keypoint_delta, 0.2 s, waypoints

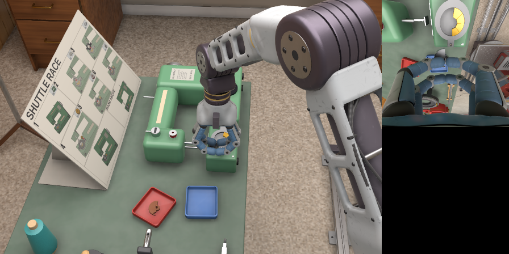R 23 881 701, -2 98 -21, 100 1 -8, 1, tips 19 -8 130, 18 9 130, -18 6 130, -18 -6 130. Base. Camera 999, -3 75 66, 100 4 0

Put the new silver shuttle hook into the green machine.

R511504539504500500504500502t500503499i500496498m500495497r500505497 B500501500
